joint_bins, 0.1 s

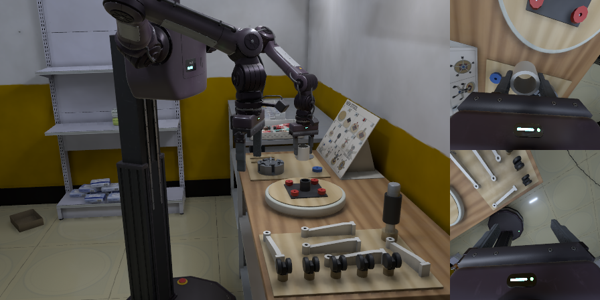R joints -43 126 31 112 -64 17 139, 442 -320 338, 0 0 -100, 0 -100 0, 110. L joints 83 66 -118 93 -56 -4 -118, 421 391 139, 0 0 -100, -81 -59 0, 52. Torso joints 850. Base. Camera 798 -1302 693, -38 88 -30, 92 39 -3

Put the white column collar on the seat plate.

129 128 128 128 127 129 128 255 130 115 127 131 126 126 141 98 127 128 128 128
